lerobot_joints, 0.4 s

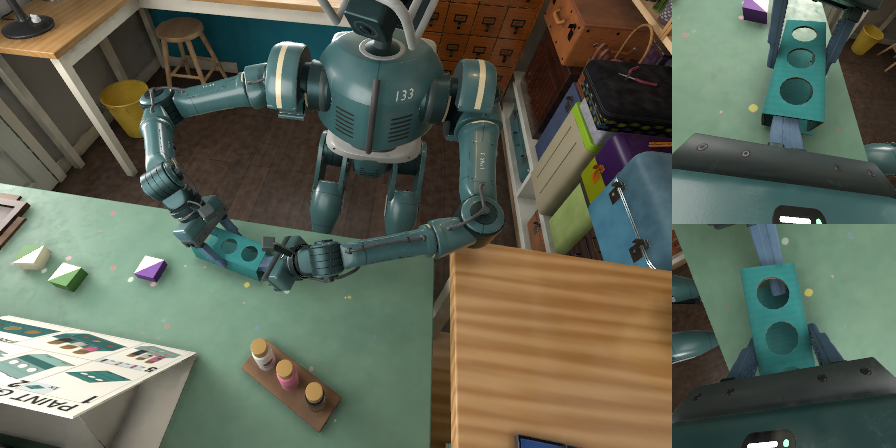R joints 49 75 -46 111 -77 75 -47, 421 -281 37, 13 49 -86, 98 -21 2, 64. L joints 79 4 -90 74 115 -44 133, 443 -206 25, -15 -78 -61, -98 19 0, 0. Torso joints 259. Base. Camera 807 27 725, -59 -9 -81, -17 99 1
{"right_j1.pos": 49.1, "right_j2.pos": 74.7, "right_j3.pos": -46.2, "right_j4.pos": 111.2, "right_j5.pos": -76.7, "right_j6.pos": 75.2, "right_j7.pos": -47.4, "right_grip.pos": 58, "left_j1.pos": 78.9, "left_j2.pos": 4.2, "left_j3.pos": -89.9, "left_j4.pos": 74.3, "left_j5.pos": 114.9, "left_j6.pos": -43.7, "left_j7.pos": 133.0, "left_grip.pos": 0, "t1.pos": 258.6, "forward.pos": 0.0, "left.pos": 0.0, "turn_left.pos": 0.0}

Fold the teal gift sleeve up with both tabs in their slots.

{"right_j1.pos": 48.3, "right_j2.pos": 74.6, "right_j3.pos": -46.6, "right_j4.pos": 111.0, "right_j5.pos": -77.4, "right_j6.pos": 74.1, "right_j7.pos": -47.9, "right_grip.pos": 57, "left_j1.pos": 85.4, "left_j2.pos": 9.4, "left_j3.pos": -89.7, "left_j4.pos": 80.5, "left_j5.pos": 115.9, "left_j6.pos": -47.4, "left_j7.pos": 137.8, "left_grip.pos": 0, "t1.pos": 260.3, "forward.pos": -0.1, "left.pos": 0.0, "turn_left.pos": 0.0}
